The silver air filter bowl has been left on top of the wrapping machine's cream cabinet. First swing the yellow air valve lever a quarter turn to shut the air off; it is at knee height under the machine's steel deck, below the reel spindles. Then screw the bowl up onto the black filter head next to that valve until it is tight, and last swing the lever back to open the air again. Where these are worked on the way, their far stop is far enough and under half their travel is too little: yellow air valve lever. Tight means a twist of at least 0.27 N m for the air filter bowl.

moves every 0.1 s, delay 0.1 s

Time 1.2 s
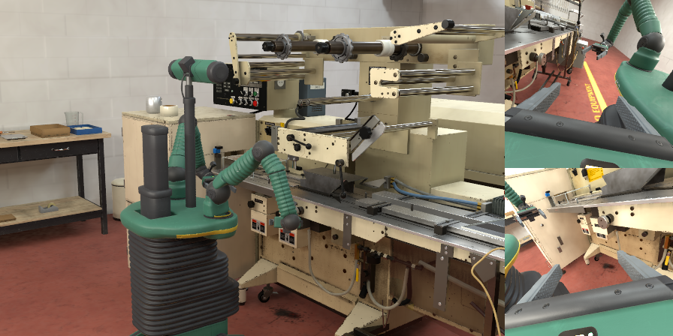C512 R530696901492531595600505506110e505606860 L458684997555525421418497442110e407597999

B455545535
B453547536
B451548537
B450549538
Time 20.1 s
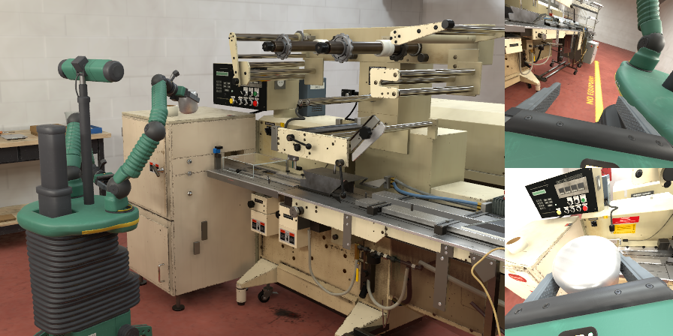C512 R421568999546539580587501450096e392592906 L325684999572525435434497425110e271597999

B498496499
B499495499
B498490499
B497483499
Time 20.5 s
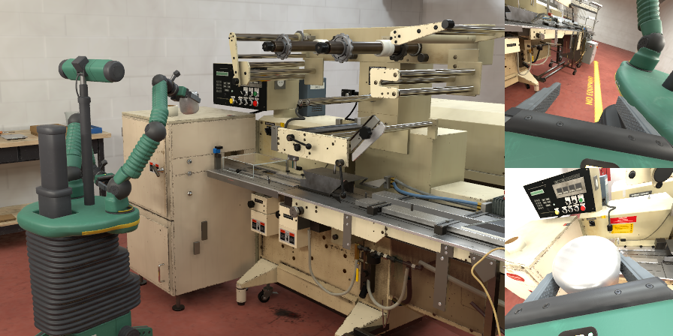C512 R421568999546539579586500450096e393593903 L326684999572525435433497425110e273597999

B496476498
B494470497
B493465496
B492460495
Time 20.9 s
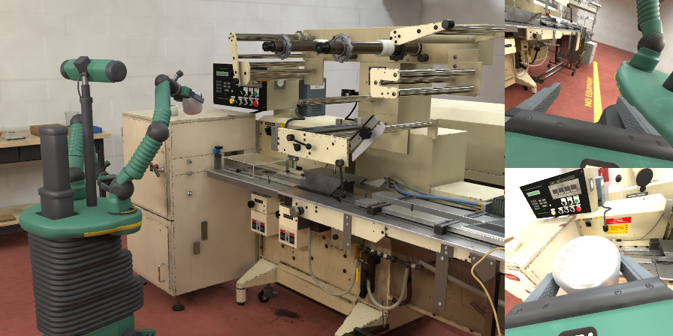C512 R430568999547539579586500449096e401593891 L334684999571525434433497426110e282596999

B491455495
B490450495
B489445494
B488441493
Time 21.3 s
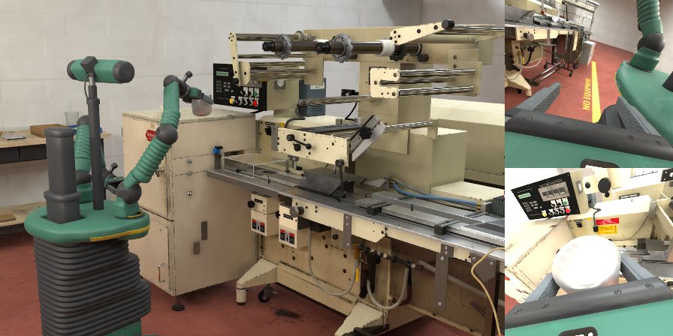C512 R443568988548539578585500448096e414593872 L348684985570525433432497427110e297596993

B488438493
B487435493
B487432493
B486431493
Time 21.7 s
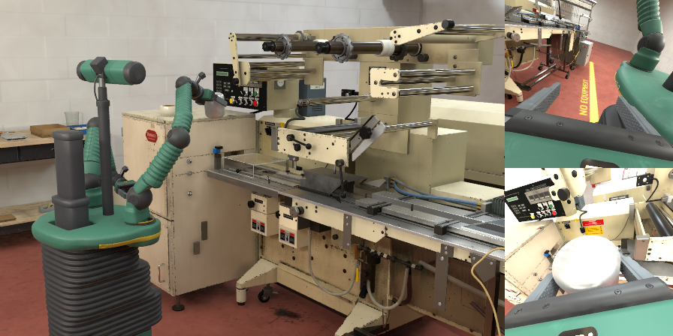C512 R462568962550539577584500446096e431593847 L367684961569525432430497429110e316596971

B486430492
B486429492
B486429492
B486430492
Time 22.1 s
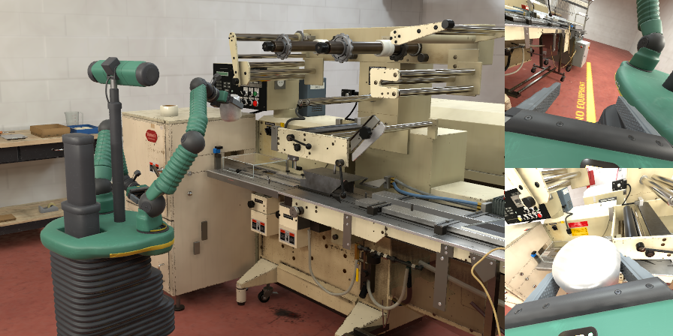C512 R482568933552539576583500444096e448593818 L387684934567525430428497430110e336596945

B486431493
B486433493
B487435493
B488438493
